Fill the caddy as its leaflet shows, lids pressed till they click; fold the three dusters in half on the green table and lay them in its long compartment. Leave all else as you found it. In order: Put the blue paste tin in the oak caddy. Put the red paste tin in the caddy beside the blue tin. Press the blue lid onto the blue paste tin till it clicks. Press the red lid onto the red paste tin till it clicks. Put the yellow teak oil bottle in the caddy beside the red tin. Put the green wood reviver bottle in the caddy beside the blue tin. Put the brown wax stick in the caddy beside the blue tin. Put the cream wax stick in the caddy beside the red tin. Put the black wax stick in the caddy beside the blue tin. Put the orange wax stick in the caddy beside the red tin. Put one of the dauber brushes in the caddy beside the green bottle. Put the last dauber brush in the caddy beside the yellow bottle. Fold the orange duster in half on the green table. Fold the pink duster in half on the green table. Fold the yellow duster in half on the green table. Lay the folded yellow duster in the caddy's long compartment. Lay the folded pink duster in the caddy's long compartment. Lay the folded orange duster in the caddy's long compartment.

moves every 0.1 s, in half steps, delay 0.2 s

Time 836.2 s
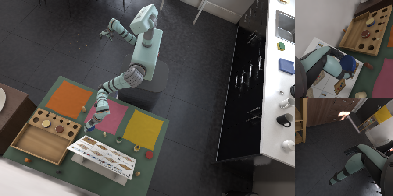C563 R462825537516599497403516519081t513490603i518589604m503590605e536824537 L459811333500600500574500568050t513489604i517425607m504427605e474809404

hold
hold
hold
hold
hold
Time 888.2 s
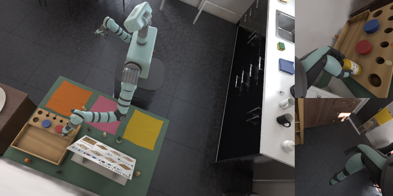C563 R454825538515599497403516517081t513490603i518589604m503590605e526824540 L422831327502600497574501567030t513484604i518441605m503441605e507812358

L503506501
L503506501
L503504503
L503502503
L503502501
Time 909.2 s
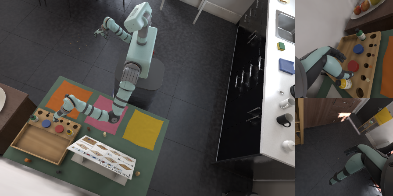C563 R454825538515599497403516517081t513490603i518589604m503590605e526824540 L410814346499600499581501559042t513488604i517433605m504434605e498801349

L593506483499484498500
L593508483501484497500
L589516482501486497500
L583526482499488498500
L565540486500492500500
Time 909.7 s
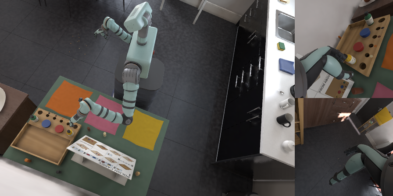C563 R454825538515599497403516517081t513490603i518589604m503590605e526824540 L437817341499600500571501571042t513488604i517433605m504434605e521805349

L543548490
L525540493
L514524497
L506510500
hold
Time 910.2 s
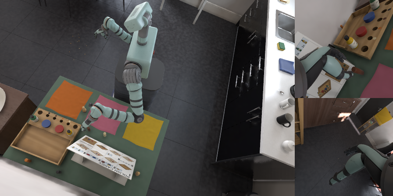C563 R454825538515599497403516517081t513490603i518589604m503590605e526824540 L452827337499600500566501575042t513488604i517433605m504434605e539806354

hold
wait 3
L498498501
hold
hold
hold
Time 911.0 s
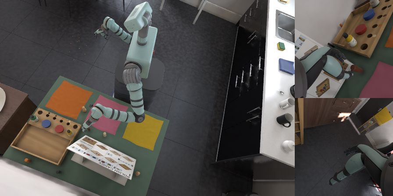C563 R454825538515599497403516517081t513490603i518589604m503590605e526824540 L453829337499600500566501575042t513488604i517433605m504434605e540806355

L501498502
L501502502
L503506501499498498500
L503506501
L500506500
L500508500
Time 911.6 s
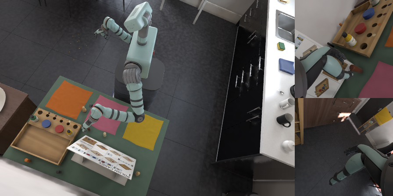C563 R454825538515599497403516517081t513490603i518589604m503590605e526824540 L453830337500600500566500575042t513488604i517433605m504434605e540807355

L503508501
L503508501
L501508502
L501508502
L503508501
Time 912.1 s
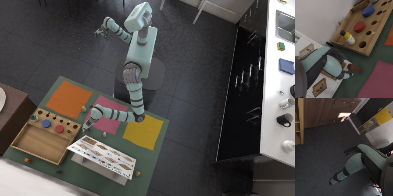C563 R454825538515599497403516517081t513490603i518589604m503590605e526824540 L453834337500600499566500575042t513488604i517433605m504434605e540807356

L502508499
L502508499
L501508502
L501506502
L503506501
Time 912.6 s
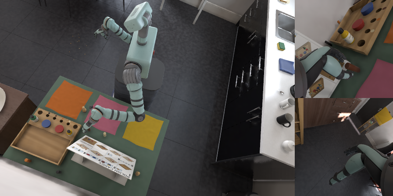C563 R454825538515599497403516517081t513490603i518589604m503590605e526824540 L453837337500600500566500575042t513488604i517433605m504434605e541808357

L503506501502500499500
hold
L500498500
hold
hold
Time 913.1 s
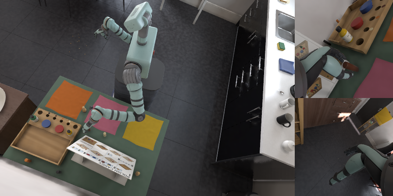C563 R454825538515599497403516517081t513490603i518589604m503590605e526824540 L453839337501600500566499575042t513488604i517433605m504434605e541808357

Lt500498500i500502500m500501500
L503498501t500495500i500505500m500505500
hold
Lt500495500i500505500m500505500
Lt500496500i500505500m500505500
Li500505500m500505500
Lt499497500i500505500m500505500
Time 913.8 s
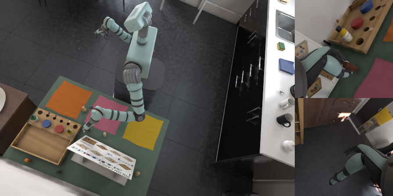C563 R454825538515599497403516517081t513490603i518589604m503590605e526824540 L453839337501600500566499575031t513483604i517439605m504439605e541808358

Lt499497500i500505500m500505500
Lt500497500i500505500m500505500
Lt500496500i500505500m500505500
Lt500496500i500505500m500505500
Lt500496500i500505500m500505500
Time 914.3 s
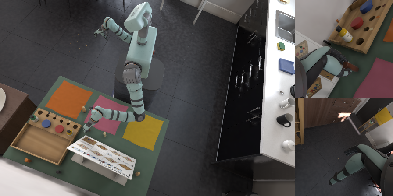C563 R454825538515599497403516517081t513490603i518589604m503590605e526824540 L453839337501600500566499575021t513479604i517446605m504446605e541808358

Lt500501500i500500499m500505500
Lt500495499i500504499m500501499
Lt501488497i500507497m500502498
Lt501485496i500508498
Lt501488497i500507498
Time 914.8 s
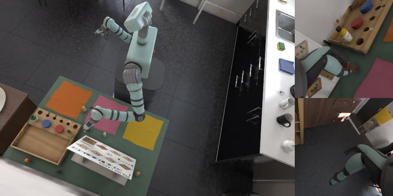C563 R454825538515599497403516517081t513490603i518589604m503590605e526824540 L453839337501600500566499575016t513479605i518449605m504451606e541808358

Lt501488497m500504499
Li499508497m500505498
Li499509497
Lt502488497
Lt502487496
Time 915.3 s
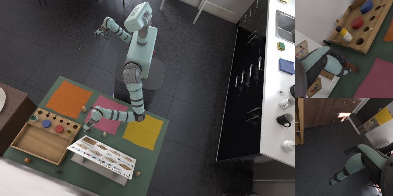C563 R454825538515599497403516517081t513490603i518589604m503590605e526824540 L453839337501600500566499575013t512476604i518450605m504451605e541808358

L501484502
L501470502
L501446502t501486496i499510496
L497420503m500505498
L475418508498502501500t502485496i499511496
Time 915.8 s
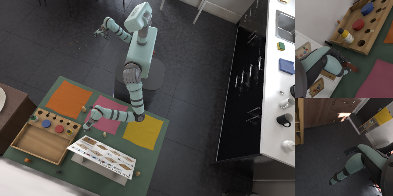C563 R454825538515599497403516517081t513490603i518589604m503590605e526824540 L453835337501600500566499575013t513476604i518450605m504451605e541808357

L450432519500504500500t502484495
L431456526500504500500
L417478528500506500500
L413488530500508500500
L414490532498508501500
